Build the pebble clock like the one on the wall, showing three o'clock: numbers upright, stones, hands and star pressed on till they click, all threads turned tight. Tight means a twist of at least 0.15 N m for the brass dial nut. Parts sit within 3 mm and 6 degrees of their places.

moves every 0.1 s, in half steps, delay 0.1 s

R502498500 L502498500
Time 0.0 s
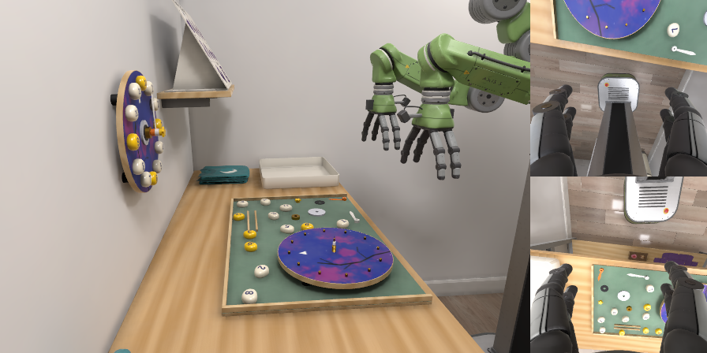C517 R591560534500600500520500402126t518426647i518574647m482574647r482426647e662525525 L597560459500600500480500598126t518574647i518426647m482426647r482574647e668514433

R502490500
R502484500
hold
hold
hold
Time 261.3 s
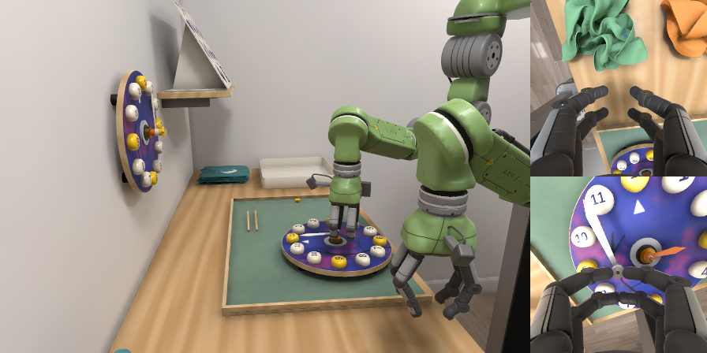C517 R544596439501600501533499594010t519487630i518513630m482507628r482494627e606547482 L559587364500600500401500512029t519523647i518477646m482477646r482522646e625549396

hold
hold
R506496527500510502500
R511492553500520502500
R512500559500522500500
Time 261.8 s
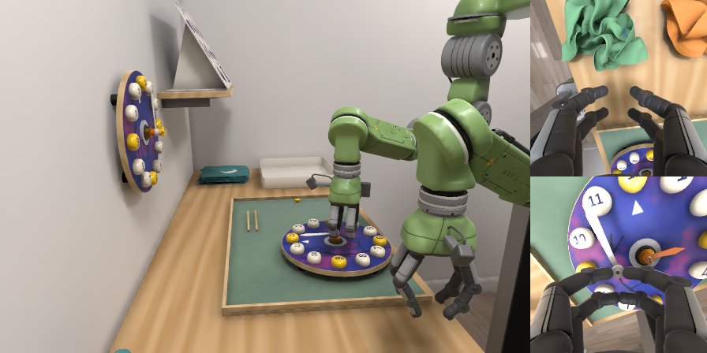C517 R544596441500600500536500593010t519487630i518513630m482507628r482494627e608548483 L559587364500600500401500512029t519523647i518477646m482477646r482522646e625549396

R510508549500520500500
R506506527
hold
R500506500
R502514500
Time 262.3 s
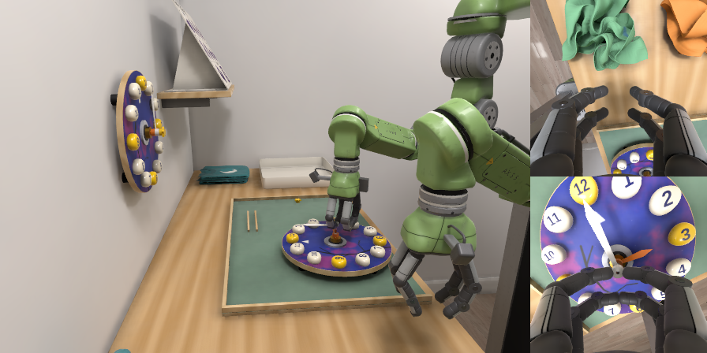C517 R546597451500600500548500588010t519487630i518513630m482507628r482494627e612550488 L559586365500600500401500512029t519523647i518477646m482477646r482522646e625549396

R502516502
R500514502
R502510502
R502506502
hold
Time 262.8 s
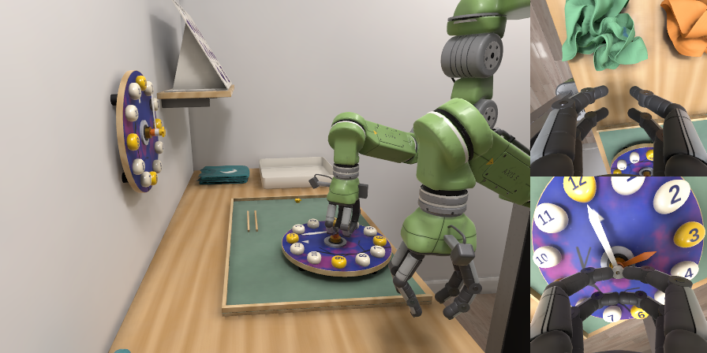C517 R546601451500600500548500588010t519487630i518513630m482507628r482494627e612552488 L559586364500600500401500512029t519523647i518477646m482477646r482522646e625549396

hold
R500500502
hold
hold
hold
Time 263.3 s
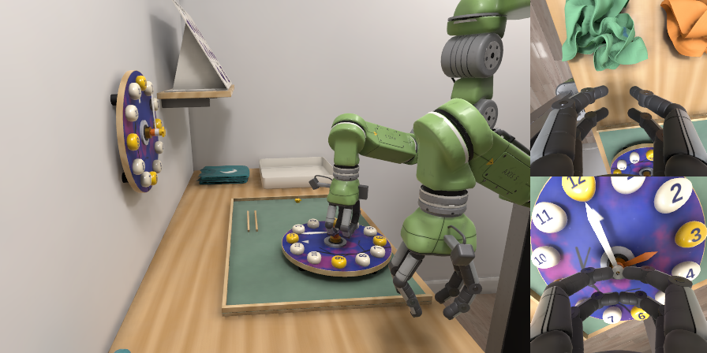C517 R546601451500600500548500588010t519487630i518513630m482507628r482494627e612552488 L559587364500600500401500512029t519523647i518477646m482477646r482522646e625549396

R498500502
R498498500
R500498500
R502500500
R504500501t500504498i501491496
hold
R501498504
R499498504
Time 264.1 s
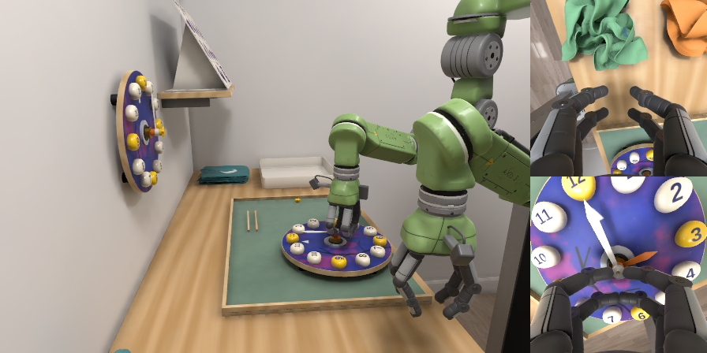C517 R546601451500600500548500588010t519487630i518513630m482507628r482494627e612552488 L559587364500600500401500512029t519523647i518477646m482477646r482522646e625549396

R498498502
hold
R500500502
hold
hold
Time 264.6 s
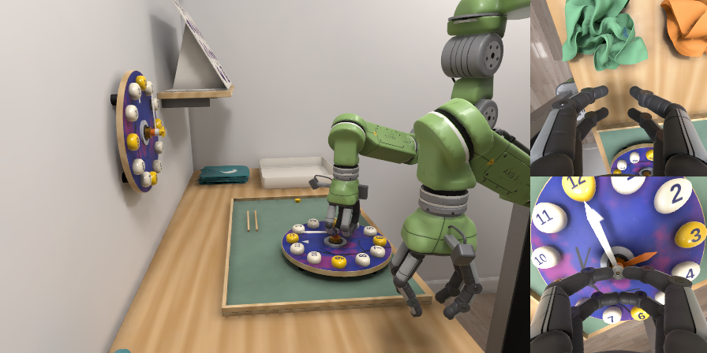C517 R546601451500600500548500588010t519487630i518513631m482507628r482494627e612552488 L559587364500600500401500512029t519523647i518477646m482477646r482522646e625549396

Rt500503498i501494497
Rt500501499i500498499m500499500r500501500
Rt500499500i500501500m500501500r500499500
Rt500499500i500501500
Rt500498500i500502500m500502500r500498500
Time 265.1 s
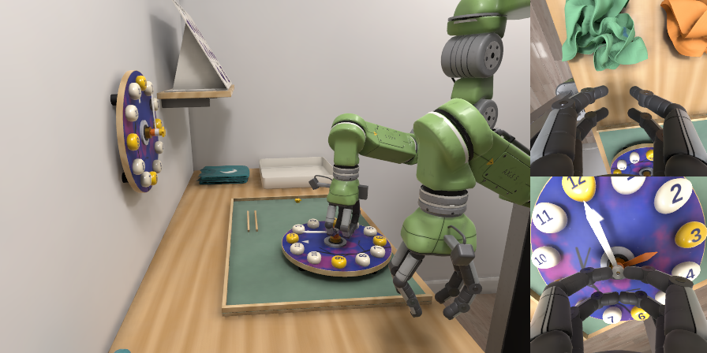C517 R546601451500600500548500588012t519486630i518514631m482508628r482493628e612552488 L559587364500600500401500512029t519523647i518477646m482477646r482522646e625549396

Rt500497500i500502500m500503500r500497500
Rt500495500i500505500m500508501r500492501
Ri500505500m500509502r500490502
Rm500508502r500491502
Rm500505501r500494502
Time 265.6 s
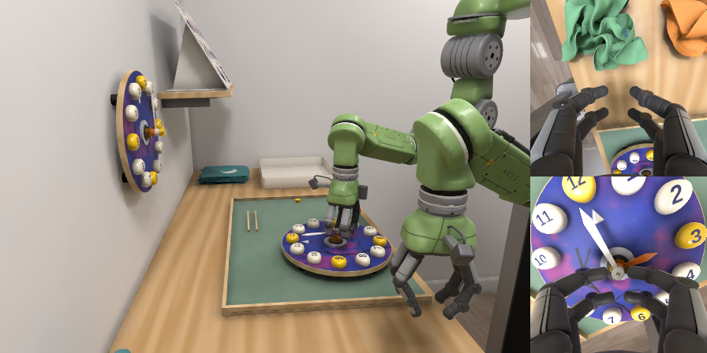C517 R545601451500600500548500588023t519480630i518519631m482516629r482485629e612552488 L559587364500600500401500512029t519523647i518477646m482477646r482522646e625549396

R502498500m500503501
hold
R502498502
R504492501
R504484501
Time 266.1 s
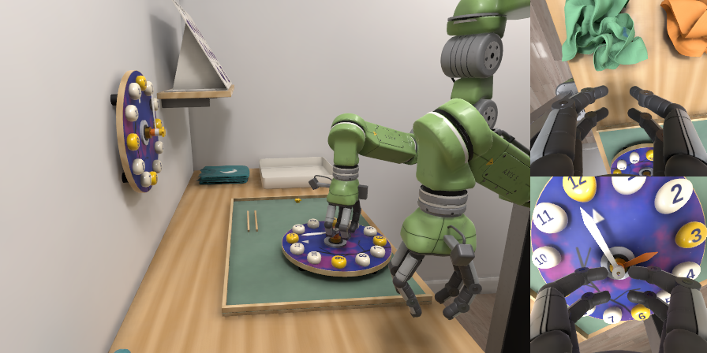C517 R546601451500600500548500588024t519480630i518520631m482519630r482480630e612552488 L559587364500600500401500512029t519523647i518477646m482477646r482522646e625549396

hold
hold
hold
hold
R502496502t500506500i500495499m500495500r500505500
R502494502
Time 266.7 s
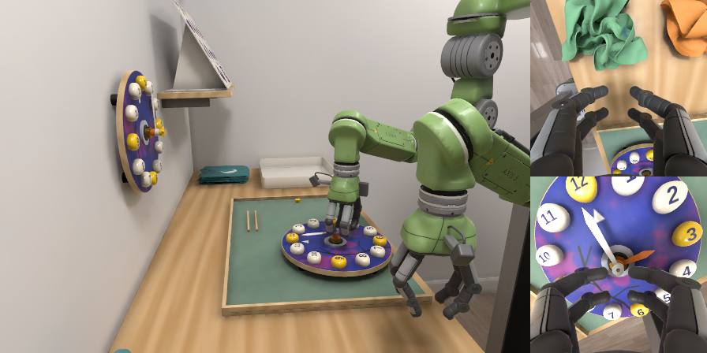C517 R546599451500600500548500588024t519480630i518520631m482519630r482481630e612551488 L559587364500600500401500512029t519523647i518477646m482477646r482522646e625549396

Rt500505500i500495500m500495500
Rt500503500i500495500m500495500r500505500
Rt500502500i500495500m500495500r500505500
Rt500503500i500495500m500496500r500505500
R500502502t500503500
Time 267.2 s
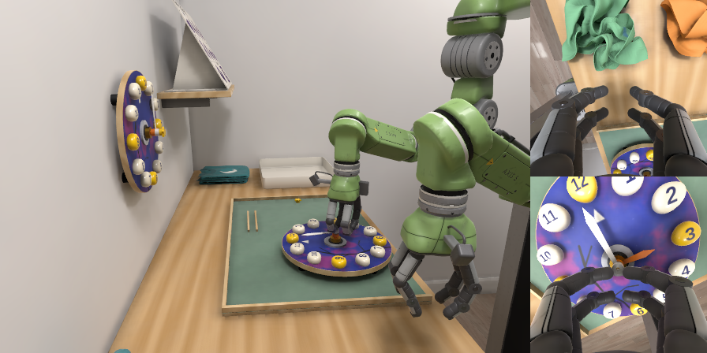C517 R546599451500600500548500588008t519487631i518511630m482511631r482489630e612551488 L559587364500600500401500512029t519523647i518477646m482477646r482522646e625549396

R500506502t500501499i500497499m500497499r500503499
R502508502t500506496i500490494m500489494r500510494
R502506502t500501500i500498499m500498499r500502499
R502504500t500505498i500492496m500493496r500507496
Rt500500501i500497499m500498499r500502499
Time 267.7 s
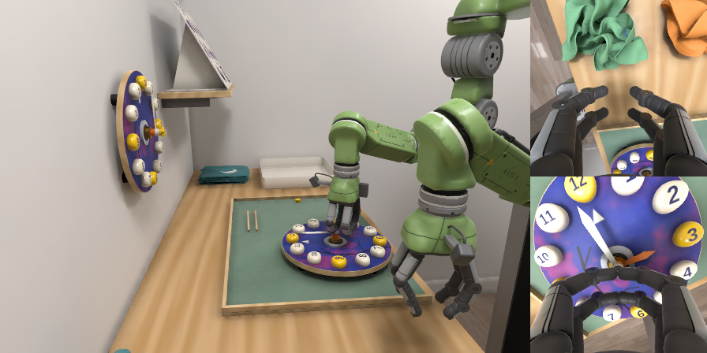C517 R546600451499600500548500588000t519492628i518507628m482507629r482493629e612551488 L559586364500600500401500512029t519523647i518477646m482477646r482522646e625549396

Rr500503499
R502504500500500498500t500500501i500497500
Rr500502500
R502504500500502498500i500498500m500499500r500501500
R502504498500516500500i500499500
R500504498500526500500t500499500i500501500m500501500r500500499
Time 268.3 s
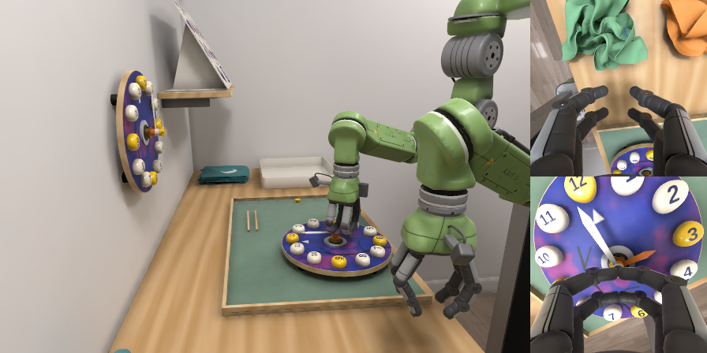C517 R546600451500600500549500587000t519493628i518507628m482507629r482493629e612551488 L559587365500600500401500512029t519523647i518477646m482477646r482522646e625549396

R500504498500520498500t500498500r500499500
R502504500i500501500m500501499
Rr500499500
Ri500501501
Rt500498501
